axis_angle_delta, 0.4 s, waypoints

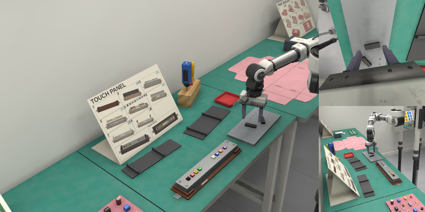R 525 -35 62, 0 0 -100, 96 28 0, 61. Base. Camera -88 1146 919, 61 -60 -52, -73 -69 -6

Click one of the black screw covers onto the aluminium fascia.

position: 0.1 0.1 -3.4; rotation: 0.05 0.11 -0.99 0.7
base: 0.0 0.0 0.0
